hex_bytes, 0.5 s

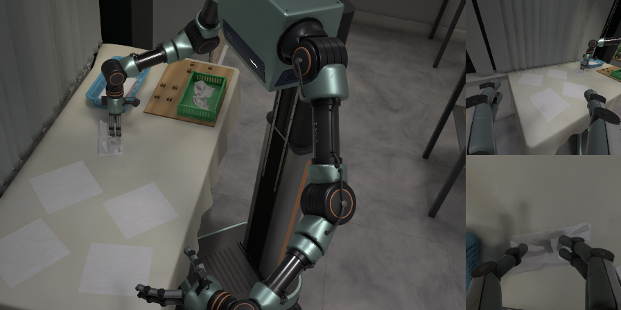R -280 1268 1444, 0 100 0, 7 0 -100, 48, tips 0 -33 146, 12 32 147, -12 32 146. L -40 1037 696, -75 23 62, 63 -1 77, 126, tips 0 75 145, 12 -74 147, -12 -74 147. Base. Camera 2064, 7 68 73, 99 -11 0

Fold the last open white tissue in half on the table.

7918947A5806803C4BDE48008C07C88007777E68007777E6800800800800800800000800800800800800800800800800800800800
